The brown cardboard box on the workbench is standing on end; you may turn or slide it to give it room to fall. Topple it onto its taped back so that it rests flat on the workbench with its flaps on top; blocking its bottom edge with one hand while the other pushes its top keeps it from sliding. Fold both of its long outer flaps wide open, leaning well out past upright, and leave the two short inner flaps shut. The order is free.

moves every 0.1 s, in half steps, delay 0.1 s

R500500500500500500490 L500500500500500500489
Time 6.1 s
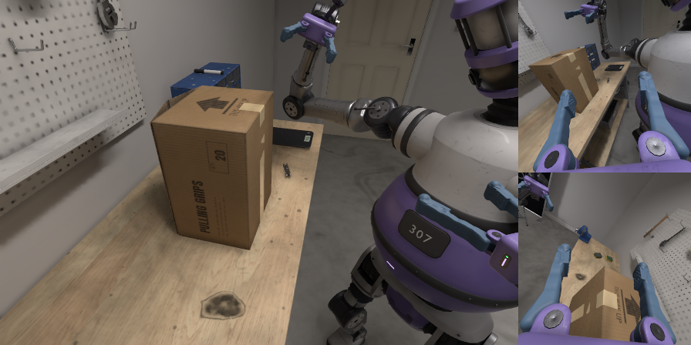C535 R526534417467516407410465526100e536598500 L569567328480508598598497521100e623629262

R494502502499502498500 L496502507499498498500
R485506507499508496481 L487506519498496499478
R471512515500516494500 L472514540495490497500
R456518522501522489490 L458522561490484495489
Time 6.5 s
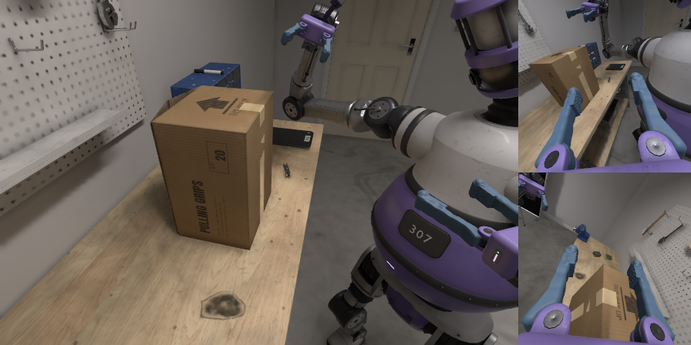C535 R523534418464516408411467530081e536599500 L567568331477510597597496523078e623629262

R446522527500528487500 L448528576488478493500
R438524529500532485490 L444530582488476493489
R438524529500534485500 L442530585489476493500
R438524529500534485490 L442530585489476493487e446478523
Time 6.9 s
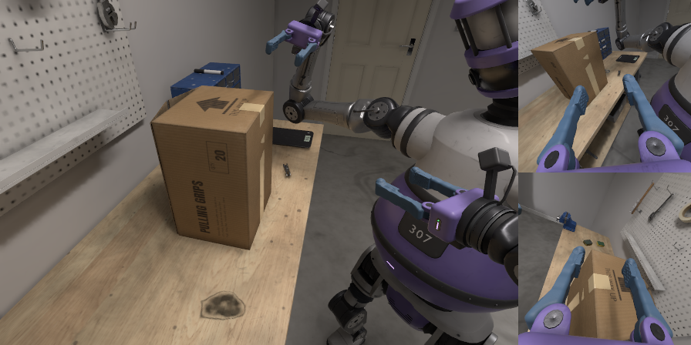C535 R511539424447521418416475548062e537602500 L555574348463520591592494538057e616625263

R438526531500534485500 L442530585488476493500e438476531
R438526531500532485488 L442530585488476493486
R440524531500532485500 L442532585488476493500
R440524531499534484487 L442532583488476493485
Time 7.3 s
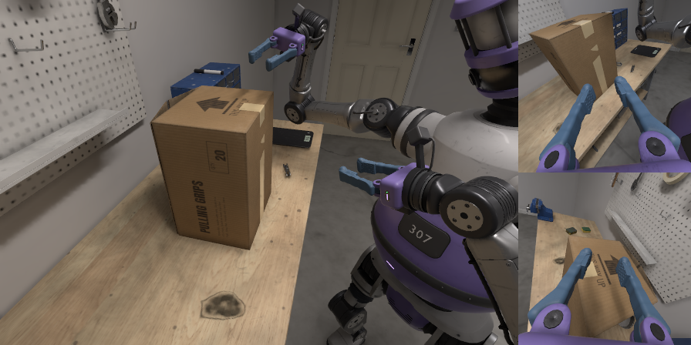C535 R497545431431527433428485568041e538603501 L542581366450530581584493554032e603619270

R440526531499534484500 L442530583487476491500
R440526531500534485487 L442530585487476491488
R440526531502532485500 L442530585488476493500
R440524531500532485490 L442530585488474493494
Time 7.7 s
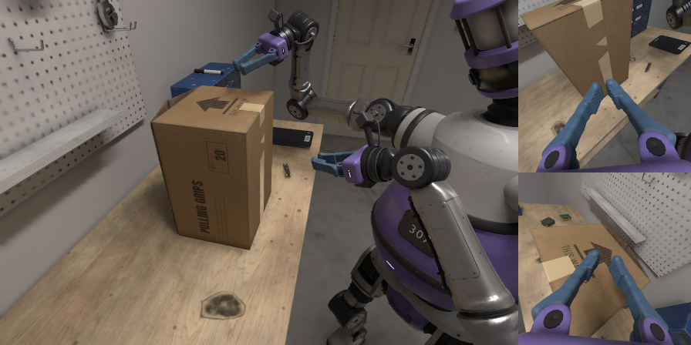C535 R482551438419538455449493585016e541598504 L527589387438542566571495570005e585611288

R441524533500534485500 L444530582489476493500
R443524532500534485494 L445530581489476493500
R442524530500532485500 L450528576488478493500e466448579
R442524530500532485500 L456524568490480495500e472426565
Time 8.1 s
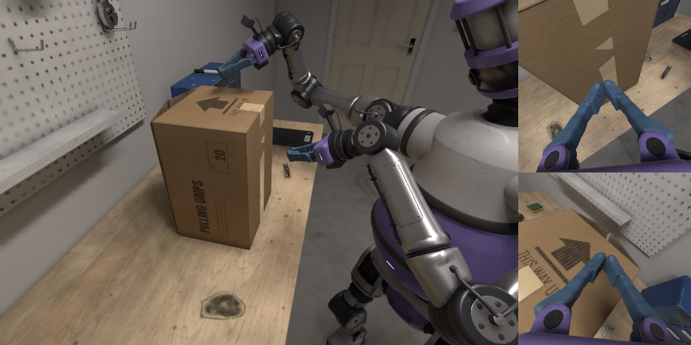C535 R470556444416546473469498595000e544590507 L517595403431550553560497580000e577606304

R444524530500532487500 L463520551493484496500e481426548
R447524526500530487500 L473514535495488497500e488440537
R458518521499524490500 L483508520e493460525
R472512513498514494500 L494502508499498498500e498474507
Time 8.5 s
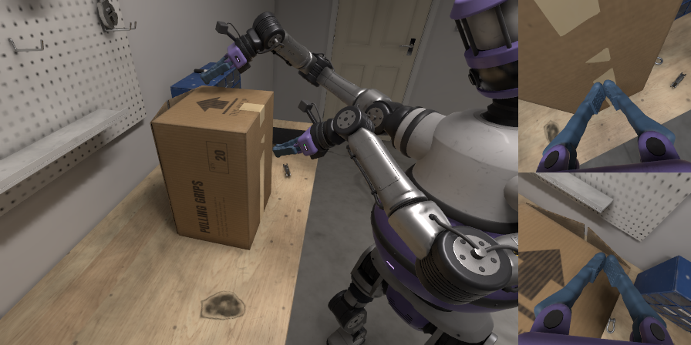C535 R458562451417555493492499600000e550570509 L509598413428554543551500586000e573591315

R485506507499508496500 Le499482498
hold
hold
hold
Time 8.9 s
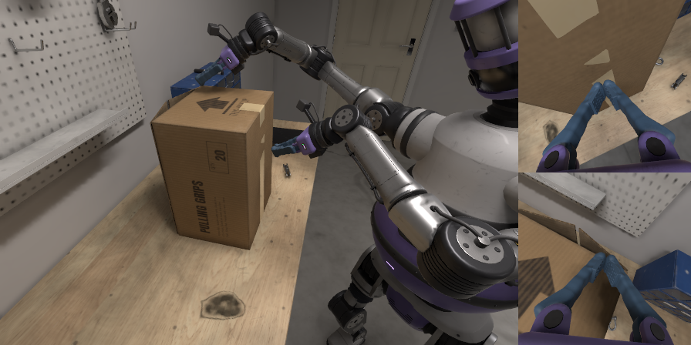C535 R455563452418557498497500600000e550564507 L509598413428555542550500586000e573587316

L498500501
R500508500 L490500503
R500516500 L481500506
R500526500 L471500509
R501532498 L465498509
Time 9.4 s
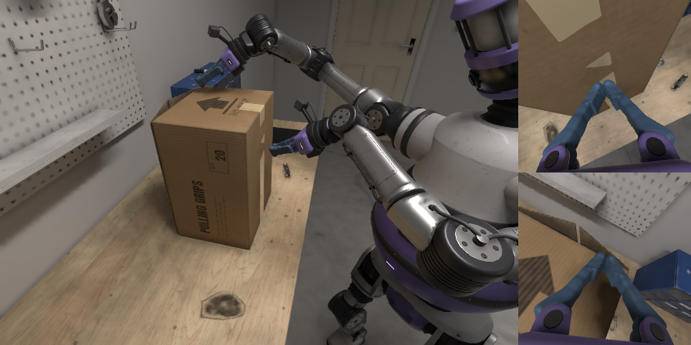C535 R455564452418557497497500600000e550565508 L507598414428555542550500586000e572587317

R503526497 L473498502
R508522498 L484500495
R516520499 L487500479504498501500
R525518499500500494500 L483500465506496500500
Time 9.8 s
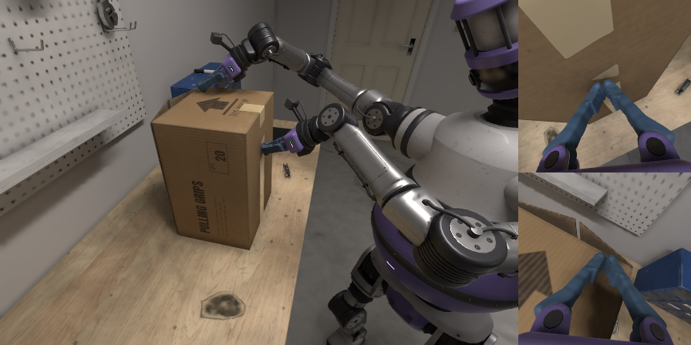C535 R456568452417555498497500600000e549571509 L502598415428555543551499586000e572587320

R530518497500502492500 L481502460508496498500
R534518496 L480502456510496497500
R538518493502502493500 L477502451510496497500
R541518490 L476502449510498497500
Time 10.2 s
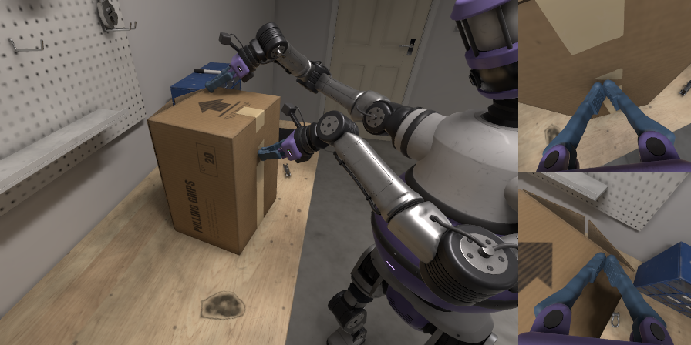C535 R463568452417556498498501600000e548578509 L499598407428553544549494587000e573590313

R545518484500502494500 L474502447510498497500
R547518482 L470502449510496497500
R547518477500500492500 L466502452511496496500
R547518475501502491500 L463502453511496496500
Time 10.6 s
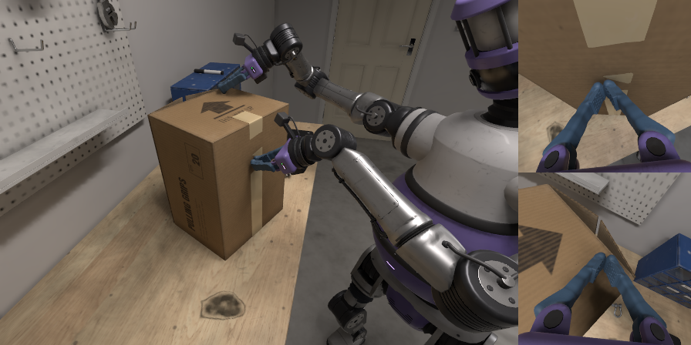C535 R472568449417556500500500600000e547582509 L495598396428551547547486587000e575593305

R549518470 L461500455511496496500
R550518464500500494500 L459500456513496496500
R548518460500500494500 L457500461513496496500
R548518458500502492500 L456502465511496496500
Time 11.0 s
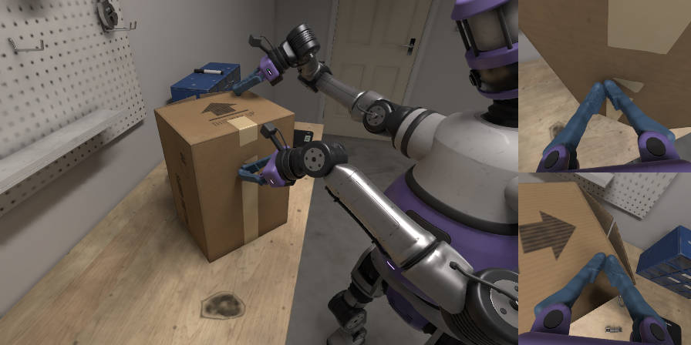C535 R483568443418557502502500600000e550575510 L487598386428548550544477587000e576596300

R545518455 L458502471511498496500
R544518451500500494500 L457502475511498496500
R541518448500500494500 L456502478511498496500
R536518447500500494500 L459500481511498496500
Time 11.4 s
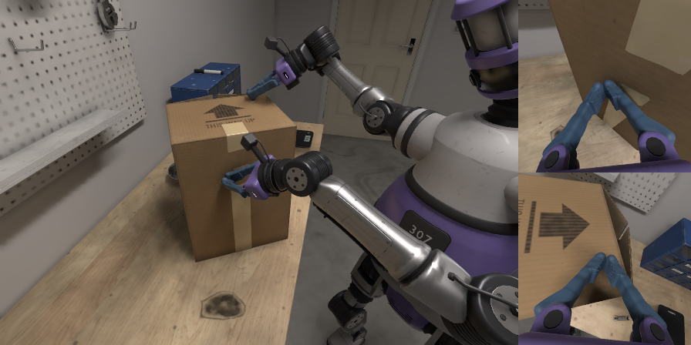C535 R493568435419558503504500600000e555558508 L478598378428545553542468585000e577597301

R532518446500500494500 L460500485511498496500
R530518447500500494500 L460500487511498495500
R525516446498500494500 L464502492509498495500
R522516449 L465500496510498497500
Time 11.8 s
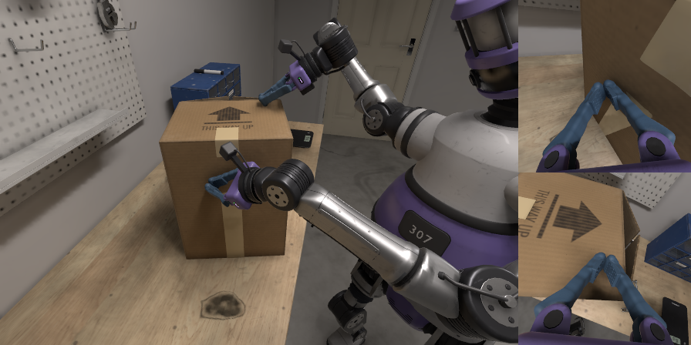C535 R501568424420559505506500600000e559541500 L470598374429543556540459582000e575597305

R518518450499500496500 L468500497510498497500
R516518455501500496500e491456457 L470500499508498498500
R510518464 L478500503506498498500
R503518474 L484502503
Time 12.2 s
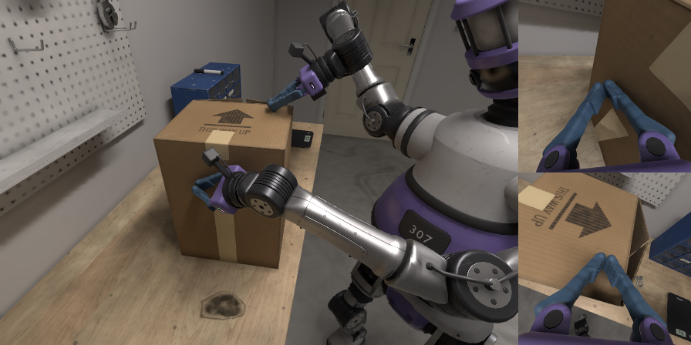C535 R506568415420560506508500600000e559530490 L463598372429541558538453580000e574596311

R500518485 L491502505502500499500
R498518492499500496500
hold
hold
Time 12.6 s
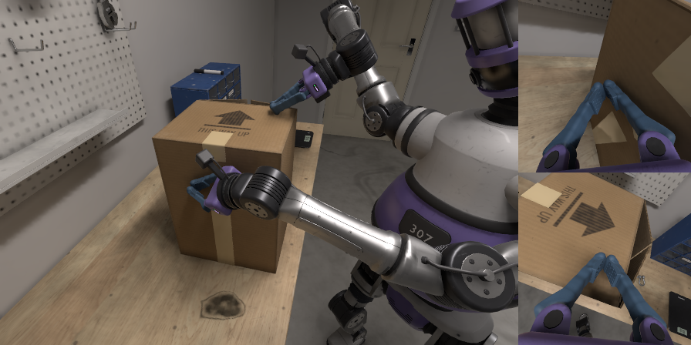C535 R507568412420560506508500600000e559527488 L461598372429540558537452579000e573595313

R496502495 L495508491
R494488500 L495518478
R484478517498504494500 L512540469499502498500
R474476539498508492500 L533560471499504498500
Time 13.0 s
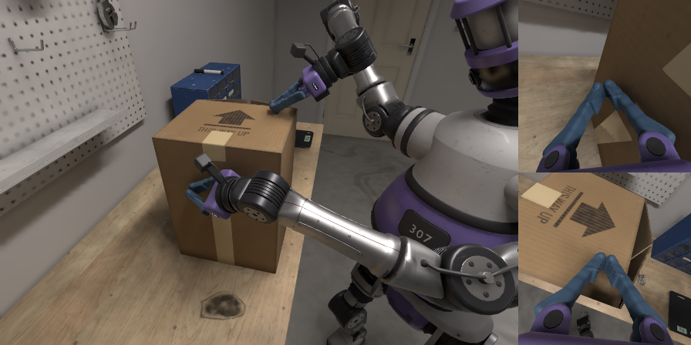C535 R506567412421561506507500600000e560527488 L461600370429540558537452579000e574596312

R461486558497512490500 L552576478498504499500
R455498570496516489500 L560588484497506497500
R455508566496516489500 L564592485497508497500
R461514556498512492500 L566590484497508497500
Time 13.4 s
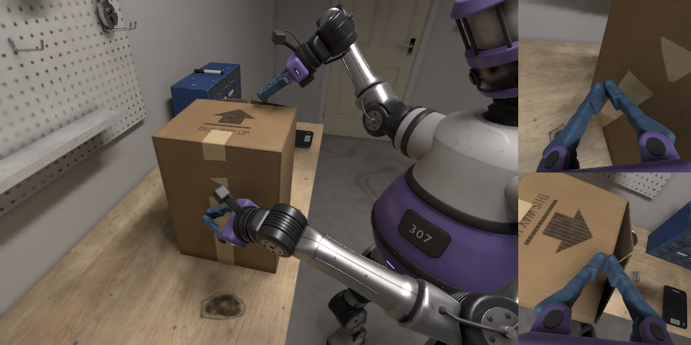C535 R498564423427568511516502599000e559534495 L471615365431542559539452579000e580609299

R473526535501508496500e484532517 L566590484499508496500
R486538517 L564590485499508496500
R494540506 L563590487497508497500
R499536509500500500500 L560586490497506497500
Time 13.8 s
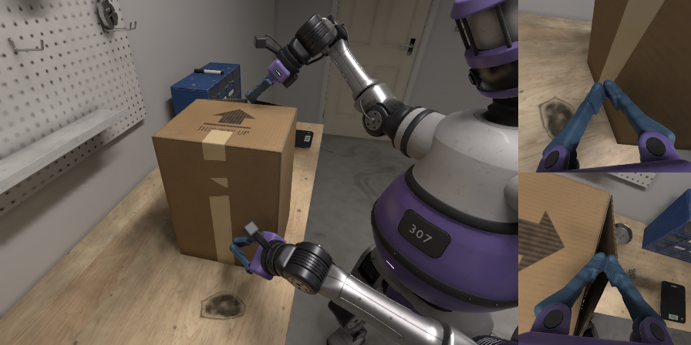C535 R492570432431571514522502598000e555542499 L485635361436545562542453578000e590623289

R513528523499500496500 L544572499499504496500
R526522536498500492500 L528560508
R545512545499500490500 L517552516
R563506548498500486500e516564537 L513546517
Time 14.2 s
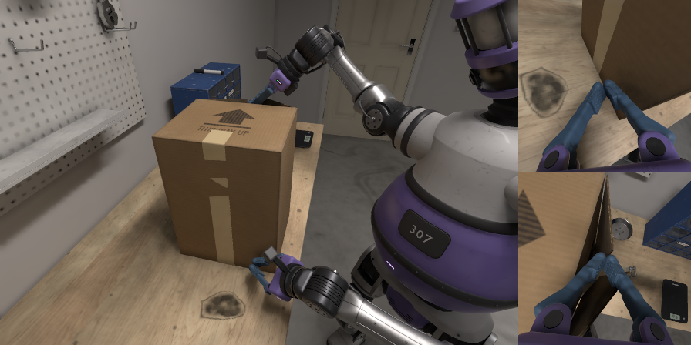C535 R494576436433573514522502598000e555550504 L495651361438547563543453577000e598632286

R576502537497500484500e533538532 L510530512
R582502527500500485500e556504527 L506516505
R585500518500500485500e577476518
R588500509499500484500e592460514
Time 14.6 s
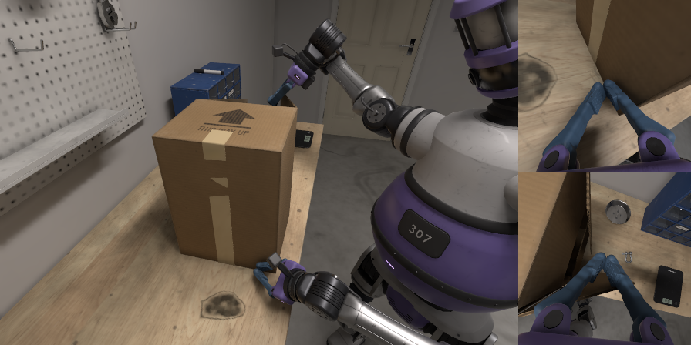C535 R512577445441580512521501598000e566558513 L497659363438547563543453577000e600635287

R587502497497502484500e586454501
R585502483497502484500e561460494
R580502467497500484500e537456484
R570502456497498484500
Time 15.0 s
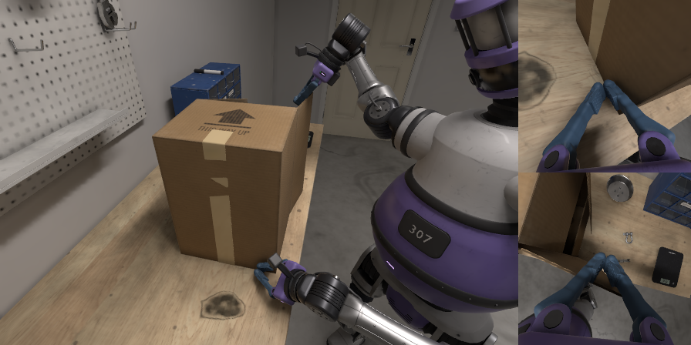C535 R529577444449585510521501598000e579551513 L497659363438547563543453577000e600635287

R551500449496498489500 L500502500
R525500453494496494500 L500502500
R473502475489492505500
R428502497484486517500
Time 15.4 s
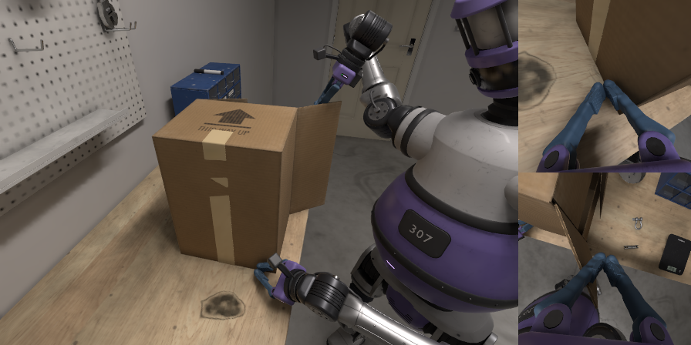C535 R540577434455589508520501598000e583541507 L497659363438547563543453577000e600635287

R408502507482484524500
R407500505483484526500
R411496498482484529500
R415494490482484531500
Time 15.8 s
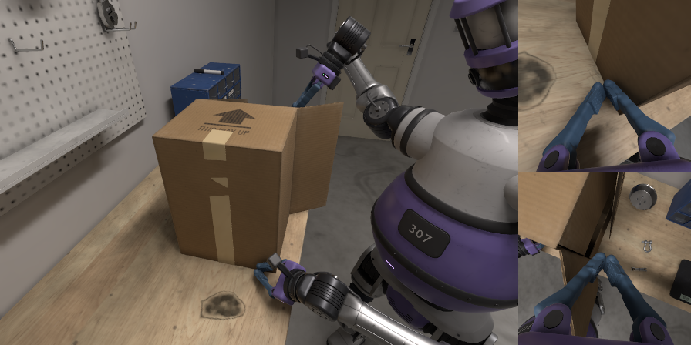C535 R522577435442581491507516598000e572556514 L497659363438547563543453577000e600635287

R417496488482484531500
R419496489482486531500
R425494494485488527500
R429494499489490520500
